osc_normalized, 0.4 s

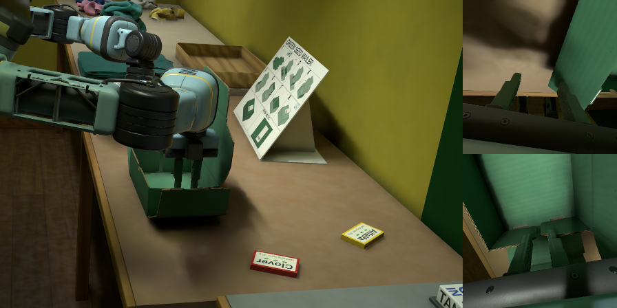R 522 -107 74, 1 1 -100, 100 3 1, 25. L 457 201 89, -8 -29 -95, 4 -96 28, 58. Base. Camera 185 -1386 660, 30 89 -36, 95 -27 12

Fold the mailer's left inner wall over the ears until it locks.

[0.000, 0.000, 0.000, 0.006, 0.000, 0.000, 0.52, -0.003, -0.348, -0.030, -0.453, 0.240, 0.085, 0.19, 0.000, 0.000, 0.000]
